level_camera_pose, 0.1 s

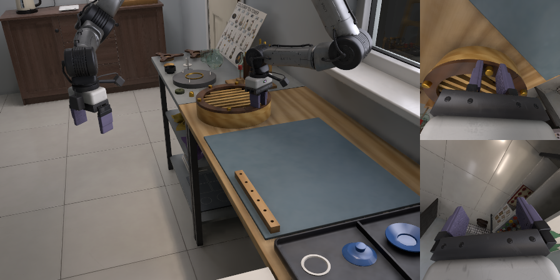R -341 471 1024, 0 100 0, 83 0 -56, 94. L 153 586 1400, 0 100 0, -69 0 -72, 28. Base. Camera 669, -2 46 89, 100 4 0
R415618506500600500583500444094 L538646600500600500431500428028 B500500500

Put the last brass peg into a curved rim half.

L539644600
